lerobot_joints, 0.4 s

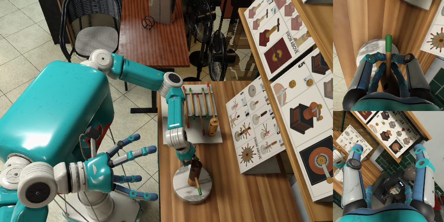R joints 80 74 -12 119 -94 72 -49, 422 -203 1489, 78 58 -24, 58 -81 -8, 126, tips 0 -73 123, 72 0 123, 0 72 123, -72 0 123. L joints 62 30 -61 98 48 -102 -35, 492 129 965, 30 18 -94, 23 94 25, 16, tips 0 15 123, 14 0 123, 0 -14 122, -15 0 123. Torso joints 527. Base. Camera 543 -461 2054, -17 59 -79, 95 31 2
{"right_j1.pos": 79.6, "right_j2.pos": 73.8, "right_j3.pos": -12.3, "right_j4.pos": 119.2, "right_j5.pos": -94.3, "right_j6.pos": 72.1, "right_j7.pos": -48.8, "right_grip.pos": 100, "right_thumb_x.pos": 0.0, "right_thumb_y.pos": -72.6, "right_thumb_z.pos": 123.2, "right_index_x.pos": 72.4, "right_index_y.pos": 0.0, "right_index_z.pos": 123.3, "right_middle_x.pos": 0.0, "right_middle_y.pos": 72.4, "right_middle_z.pos": 123.3, "right_ring_x.pos": -72.4, "right_ring_y.pos": 0.0, "right_ring_z.pos": 123.3, "left_j1.pos": 62.2, "left_j2.pos": 29.7, "left_j3.pos": -60.5, "left_j4.pos": 97.6, "left_j5.pos": 48.2, "left_j6.pos": -101.7, "left_j7.pos": -35.2, "left_grip.pos": 13, "left_thumb_x.pos": 0.0, "left_thumb_y.pos": 14.9, "left_thumb_z.pos": 122.7, "left_index_x.pos": 14.3, "left_index_y.pos": 0.0, "left_index_z.pos": 122.8, "left_middle_x.pos": 0.0, "left_middle_y.pos": -14.5, "left_middle_z.pos": 122.2, "left_ring_x.pos": -14.6, "left_ring_y.pos": 0.0, "left_ring_z.pos": 123.0, "t1.pos": 526.8, "forward.pos": 0.0, "left.pos": 0.0, "turn_left.pos": 0.0}

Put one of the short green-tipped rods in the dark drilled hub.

{"right_j1.pos": 79.6, "right_j2.pos": 73.8, "right_j3.pos": -12.3, "right_j4.pos": 119.2, "right_j5.pos": -94.3, "right_j6.pos": 72.1, "right_j7.pos": -48.8, "right_grip.pos": 100, "right_thumb_x.pos": 0.0, "right_thumb_y.pos": -72.5, "right_thumb_z.pos": 123.2, "right_index_x.pos": 72.3, "right_index_y.pos": 0.0, "right_index_z.pos": 123.3, "right_middle_x.pos": 0.0, "right_middle_y.pos": 72.3, "right_middle_z.pos": 123.3, "right_ring_x.pos": -72.3, "right_ring_y.pos": 0.0, "right_ring_z.pos": 123.3, "left_j1.pos": 62.2, "left_j2.pos": 29.7, "left_j3.pos": -60.5, "left_j4.pos": 97.6, "left_j5.pos": 48.2, "left_j6.pos": -101.7, "left_j7.pos": -35.2, "left_grip.pos": 22, "left_thumb_x.pos": 0.0, "left_thumb_y.pos": 22.2, "left_thumb_z.pos": 122.6, "left_index_x.pos": 21.6, "left_index_y.pos": 0.0, "left_index_z.pos": 122.6, "left_middle_x.pos": 0.0, "left_middle_y.pos": -21.8, "left_middle_z.pos": 122.2, "left_ring_x.pos": -21.9, "left_ring_y.pos": 0.0, "left_ring_z.pos": 122.9, "t1.pos": 526.8, "forward.pos": 0.1, "left.pos": 0.0, "turn_left.pos": 0.0}
